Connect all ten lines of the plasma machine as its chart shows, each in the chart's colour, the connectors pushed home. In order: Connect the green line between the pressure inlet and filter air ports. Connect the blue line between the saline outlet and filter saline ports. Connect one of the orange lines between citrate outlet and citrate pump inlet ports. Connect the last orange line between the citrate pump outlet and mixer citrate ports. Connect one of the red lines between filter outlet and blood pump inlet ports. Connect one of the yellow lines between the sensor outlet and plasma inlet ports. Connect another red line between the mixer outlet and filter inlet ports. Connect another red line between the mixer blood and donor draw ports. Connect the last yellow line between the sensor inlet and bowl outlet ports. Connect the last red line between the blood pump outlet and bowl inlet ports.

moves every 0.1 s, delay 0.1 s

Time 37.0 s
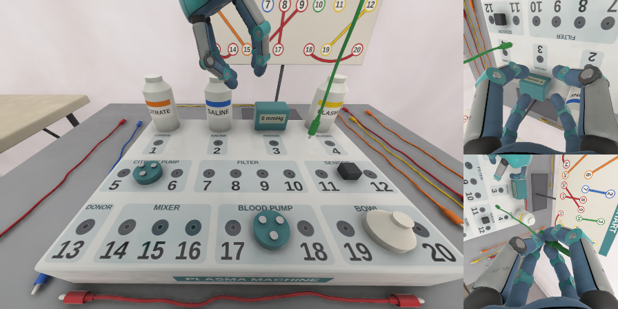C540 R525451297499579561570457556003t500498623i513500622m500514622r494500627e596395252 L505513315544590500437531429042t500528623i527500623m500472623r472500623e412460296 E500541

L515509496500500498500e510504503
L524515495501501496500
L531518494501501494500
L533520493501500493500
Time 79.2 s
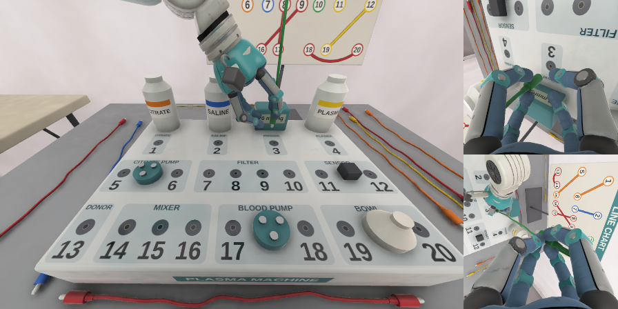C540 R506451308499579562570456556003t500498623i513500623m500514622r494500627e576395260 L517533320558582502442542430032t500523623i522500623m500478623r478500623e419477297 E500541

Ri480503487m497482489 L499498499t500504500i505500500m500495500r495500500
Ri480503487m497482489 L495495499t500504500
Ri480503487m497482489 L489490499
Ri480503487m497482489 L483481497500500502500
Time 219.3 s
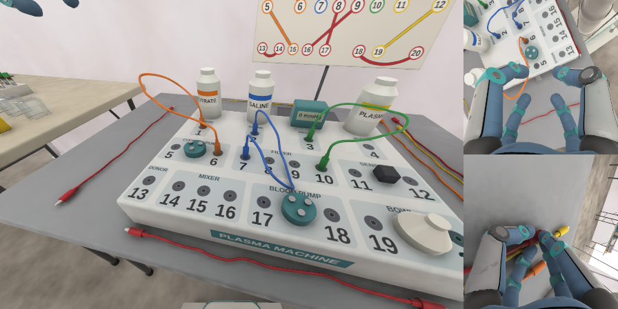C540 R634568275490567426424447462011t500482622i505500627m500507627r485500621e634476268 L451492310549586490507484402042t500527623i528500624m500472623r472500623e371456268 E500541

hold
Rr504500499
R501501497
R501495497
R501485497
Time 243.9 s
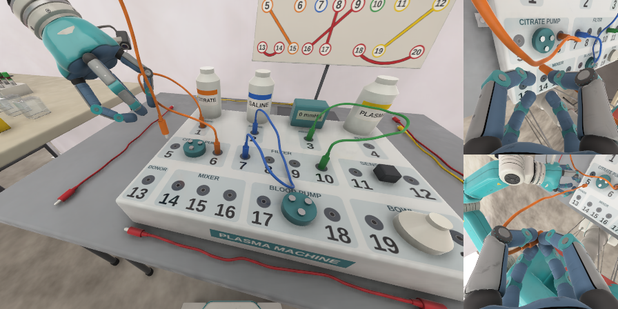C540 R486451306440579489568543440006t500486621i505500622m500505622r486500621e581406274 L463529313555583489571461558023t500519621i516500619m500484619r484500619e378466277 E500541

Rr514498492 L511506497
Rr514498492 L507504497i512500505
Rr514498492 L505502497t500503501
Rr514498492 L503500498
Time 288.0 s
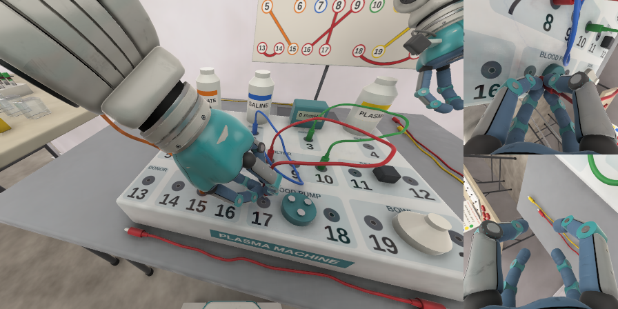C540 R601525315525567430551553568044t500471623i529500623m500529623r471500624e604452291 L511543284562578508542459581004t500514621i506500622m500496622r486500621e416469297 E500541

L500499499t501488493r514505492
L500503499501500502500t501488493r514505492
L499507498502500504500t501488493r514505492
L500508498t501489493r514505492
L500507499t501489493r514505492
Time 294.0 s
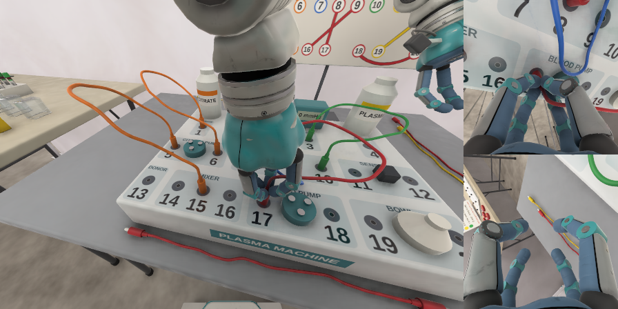C540 R601525315525567430551553568044t500471623i529500623m500529623r471500624e604452291 L514544285521598504555485582004t500508624i509500624m500491625r489500624e447447296 E500541

Lt500498499i493500501m500504498r501500499
Lt500483490i477500482m500525483r523500485
Lt500469475i462500455m500540460r540500463
Lt500464462i459500432m500545438r545500442
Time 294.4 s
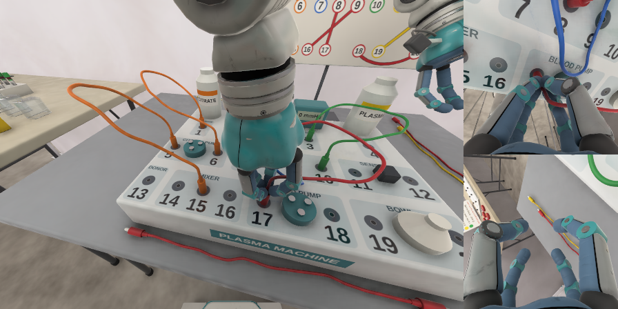C540 R601525315525567430551553568044t500471623i529500623m500529623r471500624e604452291 L514544285520598504555485582002t500507623i504500626m500492624r488500623e447447296 E500541

L502503500t500465463i459500436r544500444
L503505501t500466464i458500437m500544439
L503509501
L503511501
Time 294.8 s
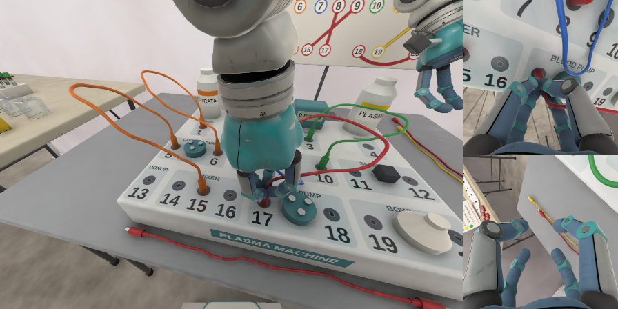C540 R601525315525567430551553568044t500471623i529500623m500529623r471500624e604452292 L513544285520598504555486582000t500506622i505500624m500492623r490500623e448447296 E500541

hold
L503510501
L503506501
L503503501
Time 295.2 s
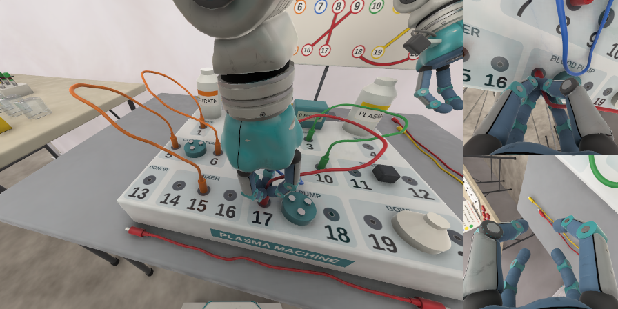C540 R601525315525567430551553568044t500471623i529500623m500529623r471500624e604452292 L513544285520598504555486582000t500506622i505500624m500492623r490500623e447447296 E500541

L503502501
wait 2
Lt500469469i460500445m500543447r542500451
Lt500485486i475500473m500528474r527500477
Lt500507499i504500495m500498496r500500497
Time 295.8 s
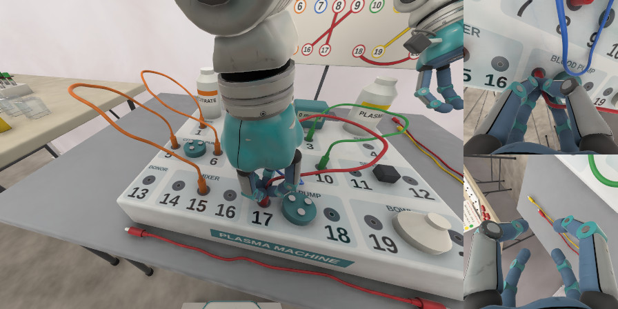C540 R601525315525567430551553568044t500471623i529500623m500529623r471500624e604452292 L513544285519598503555486582000t500506622i505500624m500492623r490500623e447447296 E500541

Lt500516502i517500500m500486500r488500501
Lt500517502i519500501m500484501r487500501
Lt500512502m500485502r487500502
Lt500503501i507500501m500494501r495500501
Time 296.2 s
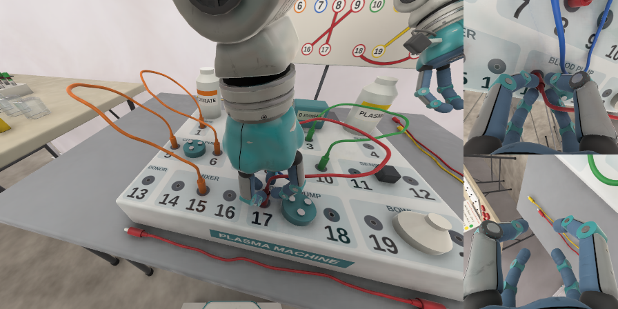C540 R601525315525567430551553568044t500471623i529500623m500529623r471500624e603452291 L514545285520598504555485582022t500519623i516500622m500484622r482500622e447448296 E500541

Li501500500
L499497499t500499500i499500500m500501500r501500500
L497493499m500501500
L494486498r501500500
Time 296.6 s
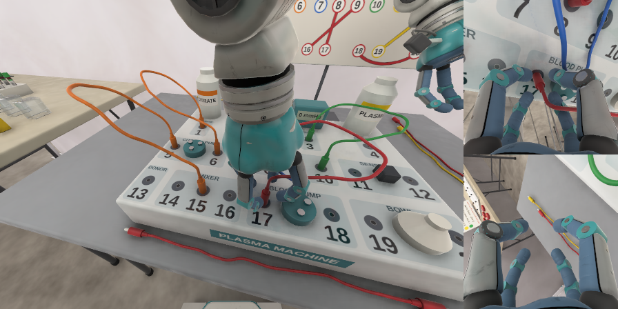C540 R601525315525567430551553568044t500471623i529500623m500529623r471500624e604452291 L514545285520598504555485582032t500522624i522500623m500477623r477500623e447448296 E500541

L489478497
L483469496e481474495
L478461495e474468492
L475456494t500505500i505500500m500495500r495500500e467467490
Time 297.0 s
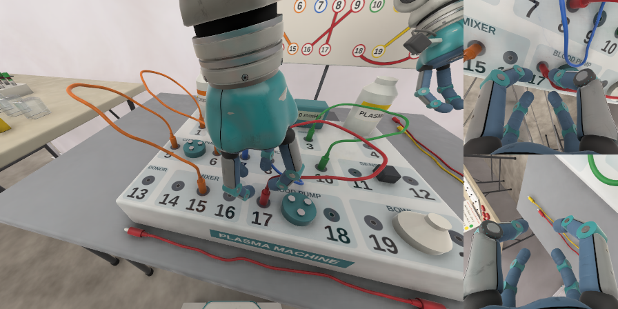C540 R601525315525567430551553568044t500471623i529500623m500529623r471500624e604452291 L509536284521598504555485582031t500522623i522500623m500478623r478500623e441440294 E500541

L475453494e464468487
L477454495e465471484
L481457495
L487464496
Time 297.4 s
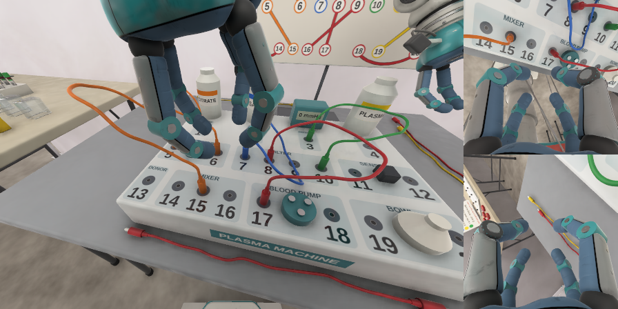C540 R601525315525567430551553568044t500471623i529500623m500529623r471500624e604452291 L498516282521598504555484582039t500527623i526500623m500474623r474500623e426426289 E500541

L492476498
L496487499
L499494499
hold
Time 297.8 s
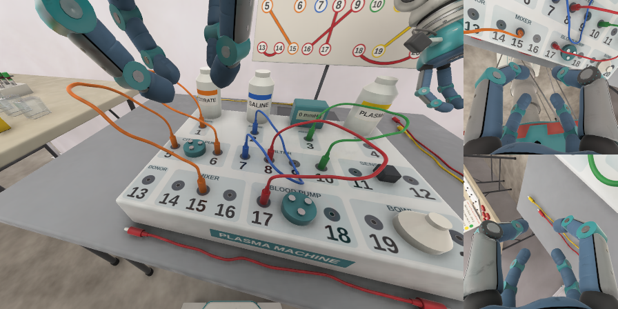C540 R601525315525567430551553568044t500471623i529500623m500529623r471500624e604452291 L494505281521598504556485582041t500527623i527500623m500473623r473500623e418421284 E500541

hold
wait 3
L500500499
hold
hold
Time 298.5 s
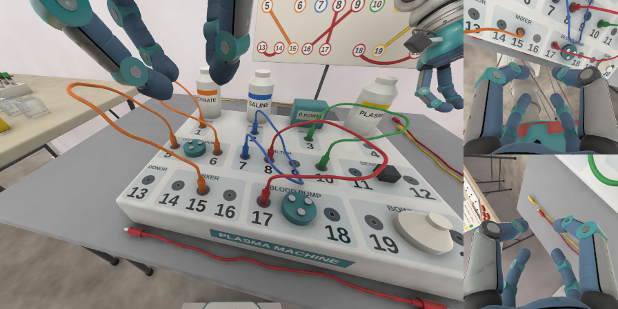C540 R601525315525567430551553568044t500471623i529500623m500529623r471500624e604452291 L494505281521598504556485582041t500527623i527500623m500473623r473500623e418421284 E500541

hold
B500500496
B500500486
B500500469
R502499498 B499499454
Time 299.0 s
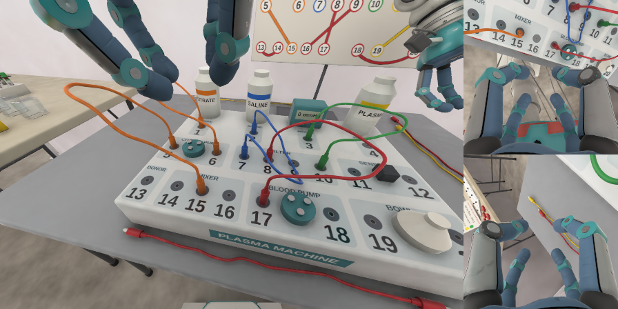C540 R601525315525567430551553568044t500471623i529500623m500529623r471500624e604452291 L494505281521598504555485582041t500527623i527500623m500473623r473500623e419421284 E500541

R502499498 B499498444
B499496437
L501499501 B500494432
R501499500 B500492432
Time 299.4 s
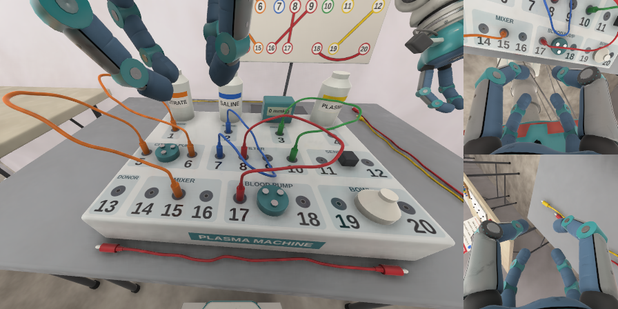C540 R602525315525567430551553568044t500471623i529500623m500529623r471500624e604452291 L494505281521598504556485582041t500527623i527500623m500473623r473500623e419421284 E500541

B499489438
B499486447
B499484456
B500482470
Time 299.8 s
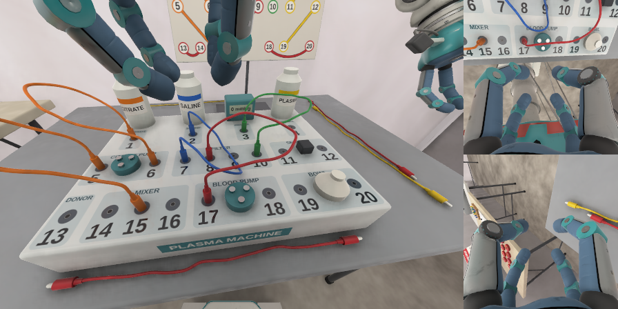C540 R602525315525567430551553568044t500471623i529500623m500529623r471500624e604452291 L494505281520598504555485582041t500527623i527500623m500473623r473500623e419421285 E500541

R499499500 B500481483
L499499499
R499498499
hold
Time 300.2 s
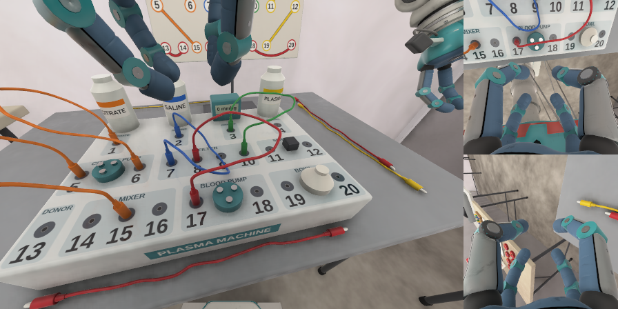C540 R602525315525567430551553568044t500471623i529500623m500529623r471500624e604452291 L494505281520598504556485582041t500527623i527500623m500473623r473500623e419421284 E500541

hold
hold
hold
hold
